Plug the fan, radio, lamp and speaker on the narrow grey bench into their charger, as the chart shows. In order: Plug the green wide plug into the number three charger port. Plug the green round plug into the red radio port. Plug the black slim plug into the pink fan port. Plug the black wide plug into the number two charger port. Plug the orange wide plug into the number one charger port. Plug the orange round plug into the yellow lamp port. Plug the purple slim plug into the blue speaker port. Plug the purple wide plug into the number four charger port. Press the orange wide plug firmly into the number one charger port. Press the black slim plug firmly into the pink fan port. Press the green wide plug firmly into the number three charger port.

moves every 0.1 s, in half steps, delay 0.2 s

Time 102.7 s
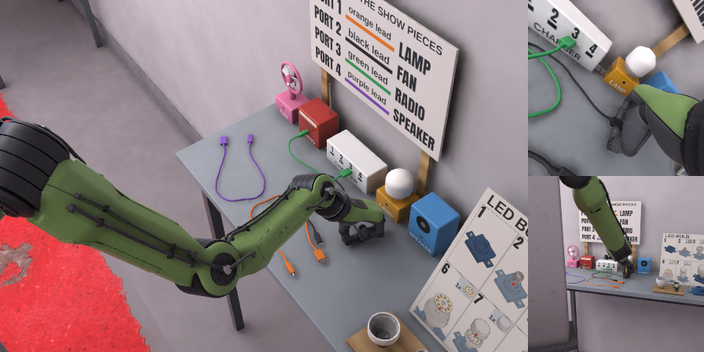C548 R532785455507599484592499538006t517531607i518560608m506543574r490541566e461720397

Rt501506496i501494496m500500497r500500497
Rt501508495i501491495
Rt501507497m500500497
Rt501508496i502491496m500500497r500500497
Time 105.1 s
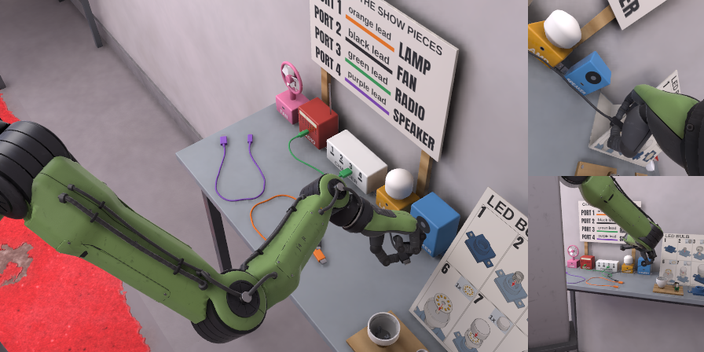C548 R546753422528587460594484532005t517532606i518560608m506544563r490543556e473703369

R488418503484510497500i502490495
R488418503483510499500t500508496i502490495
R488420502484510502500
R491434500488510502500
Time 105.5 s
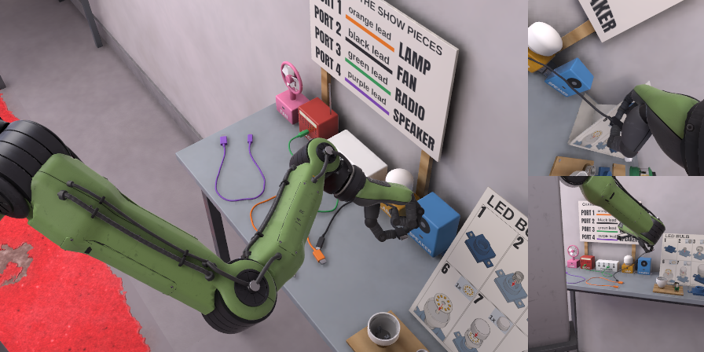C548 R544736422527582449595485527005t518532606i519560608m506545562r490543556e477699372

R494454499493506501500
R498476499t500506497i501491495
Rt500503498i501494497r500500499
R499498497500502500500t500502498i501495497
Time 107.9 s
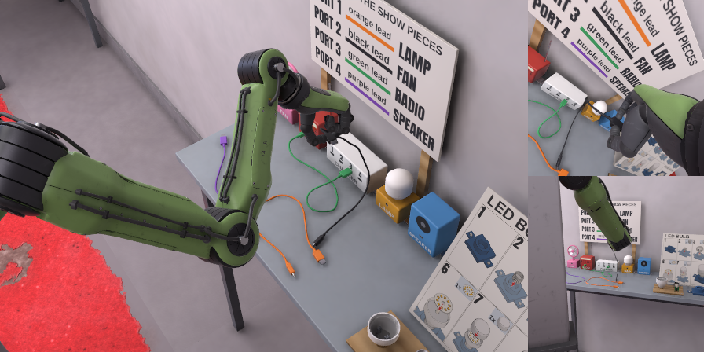C548 R513721470512597479589499546006t518532607i518560608m506545563r490543556e467712408

R441524570512482512500
R440526568512484512500
R439528565510482511500
R437534560509480510500
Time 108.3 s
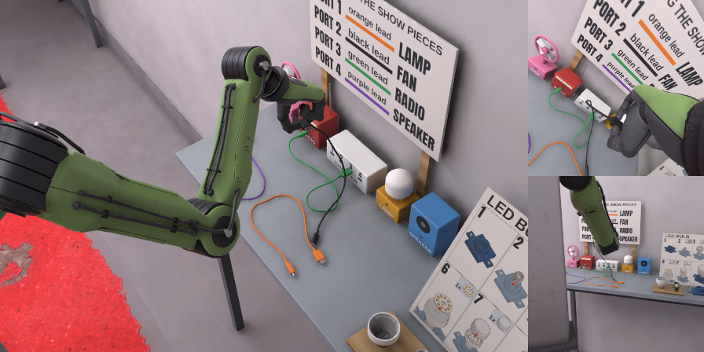C548 R501727485506599489582501557006t518532607i518560608m506545563r490543556e458717417

R434538557508478508500
R433544549507476505500
R433548545505474504500
R431552540505474504500t499502499
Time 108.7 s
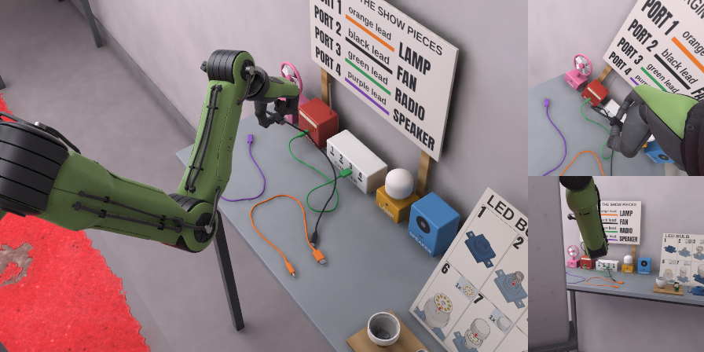C548 R487735497502600495572503570006t518532607i518560608m506545563r490543556e447722422

R431554538505476504500m500499500
R440562537504476502500
R454570535503476499500
R484576528498474490500i501494497
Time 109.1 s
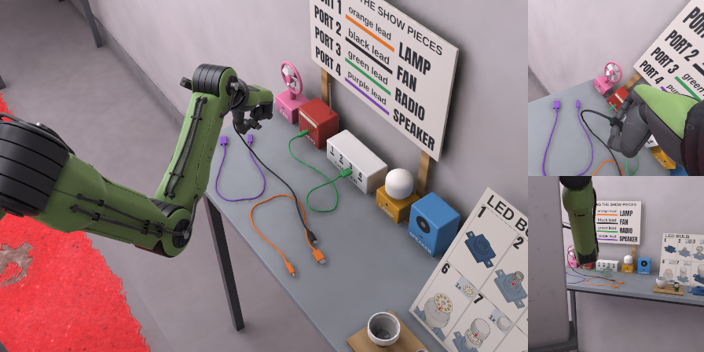C548 R473747506500600498557502582005t517532607i518560608m506545563r490543556e435726424

R514578519495472482500t500504498
R539574510492472477500t500505498i502492496
R556568502491474474500t500506497
R562562492492476473500t500507497i502491495r500500499
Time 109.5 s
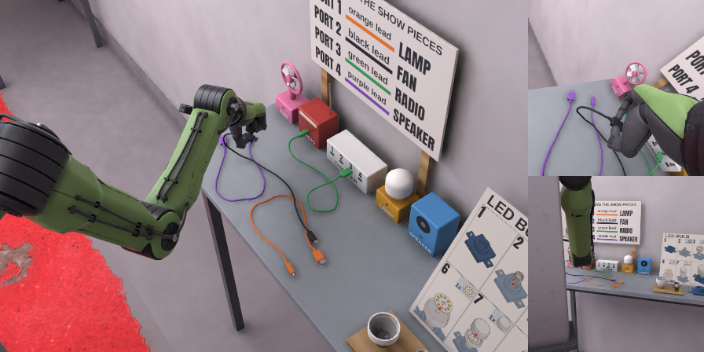C548 R475763510511599495540500592005t517532607i518560608m506545563r490543556e433727424

R563562479492478473500t500508496i501490494m500501499
R560560467493484475500
R555558458496488479500
R543546462498492484500t501506497i502491495
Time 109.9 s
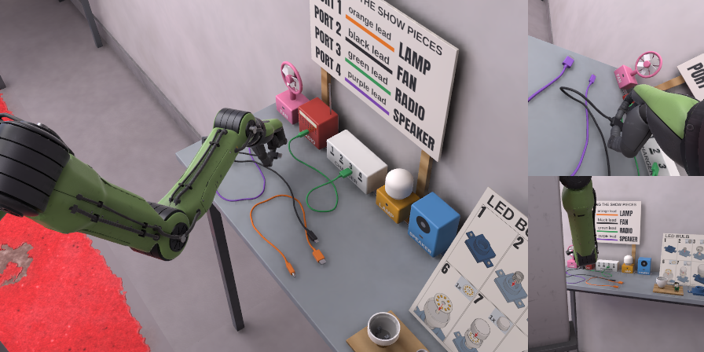C548 R489777506531595492525500597006t517532607i518560608m506545563r490543556e438727421

R531532470498494488500t500503498i501494497
R515516485t500502499
Ri501495497m500499501r500500501
R503500499500500500500
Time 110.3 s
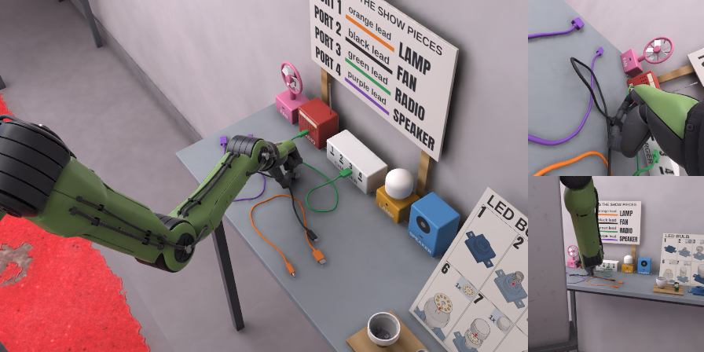C548 R496784500540591492520500598006t517532607i518560608m506546562r490543555e440727416

hold
hold
hold
Rt500501499i501497499
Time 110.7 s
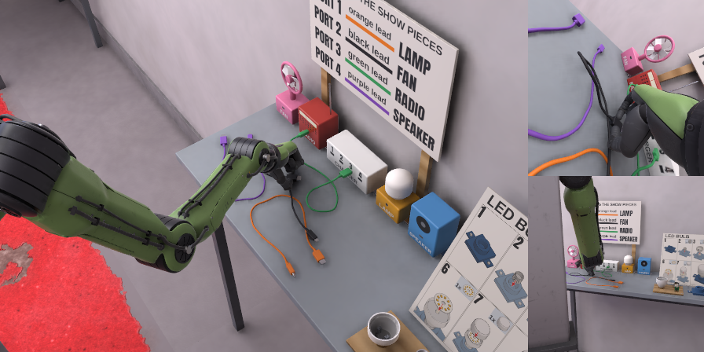C548 R496784500540591492520500598005t517532607i518560607m506545563r490543556e440727416

R500502500t500499500i500499500
Rt500498500i500502500
R499498502t500497501i499503500
R497482501t500496501i500504499
R497466501t500495500i499506500m500499503r500499502
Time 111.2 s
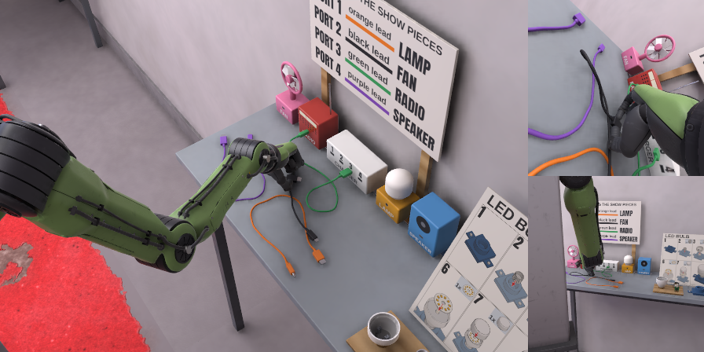C548 R496784500540591492521500598007t517530607i518561608m506545563r490543556e440727416

R494450499m500500506r500498505
R488442502500500500500t500499499m500500506r500497507
R488450502m500500506r500498506
R493464501m500499505r500499504
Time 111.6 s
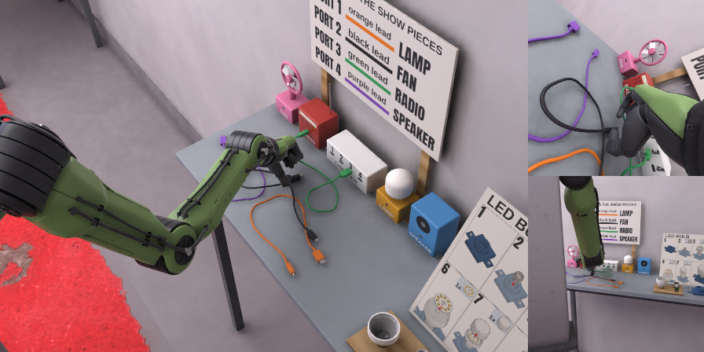C548 R495776500540591492521500598015t517525607i517567607m506544567r490542560e440728415

R496482500r500500503
Rm500500502
R500500500
hold
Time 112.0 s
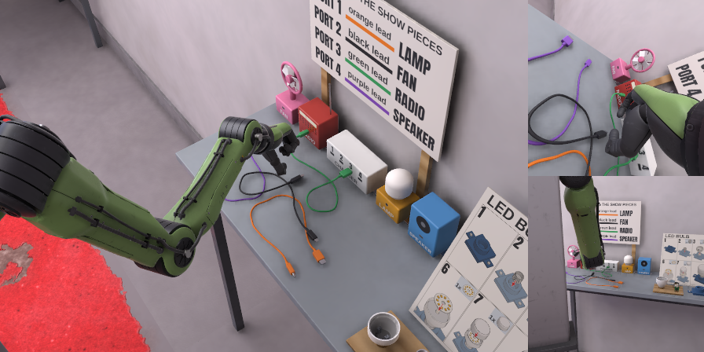C548 R494770500540591492521500598014t517526607i517567608m506543573r490540565e440728415

Rm500500501
hold
R501500498500502500500t500501499
R505498485502512505500t500503499i500497499m500500499r500500499
R508498466505526513500t500501500i500500501m500501500r501500500
R512498451509538519500t500502499i500498499m500500499
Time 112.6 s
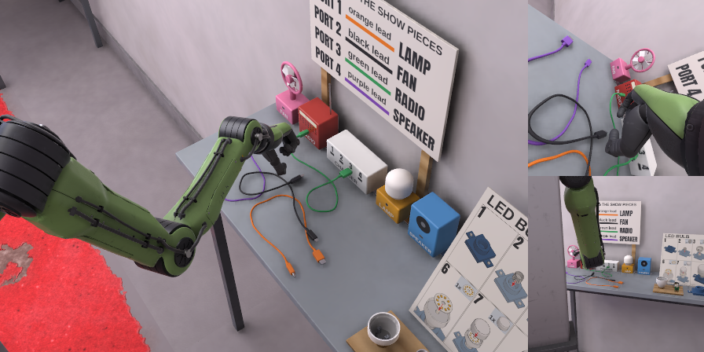C548 R494770500539592491522500598014t517526606i517567608m506543574r490540566e440728414

R517498440510548522500t500499500i500501500m500500501r500500501
R518498434509552524500
R518496434508554521500t500499501
R518496434509554519500
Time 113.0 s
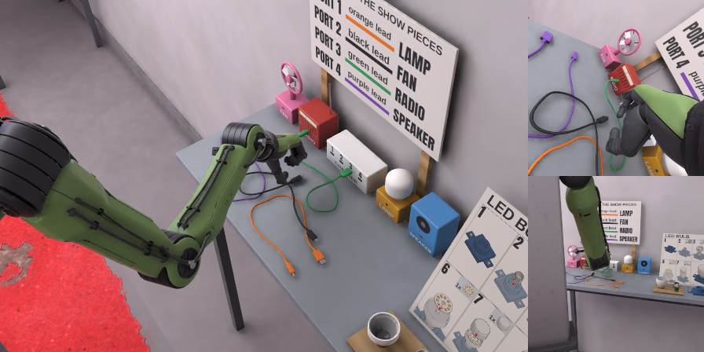C548 R496769488522597488551499586012t517528606i517566607m506543574r490540566e444728405

R516498433508556517500
R516498433509556515500
R516496433510556513500
R516498433509556510500
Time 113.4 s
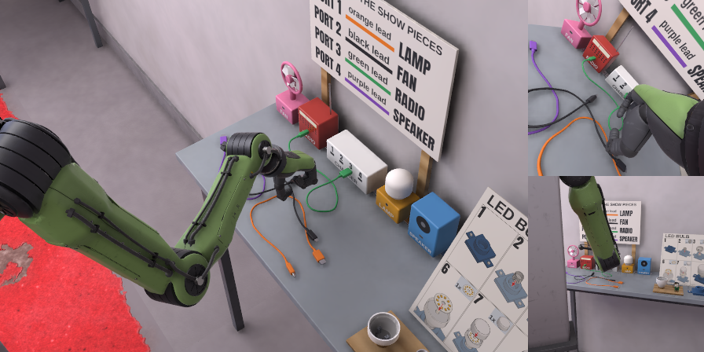C548 R498769474504599490581503559013t517527607i517567607m506543575r490540566e448727395

R514498432509558508500
R514498432508558506500
R514496432509558504500
R512496433509558500500
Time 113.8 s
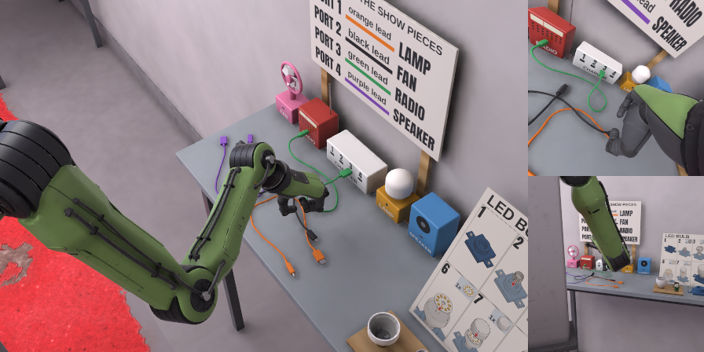C548 R501769460495600498598506520013t517527607i517567607m506543575r490540566e452725386

R512498433510560498500
R512498433511560496500
R511498435509558493500
R509498434508558492500
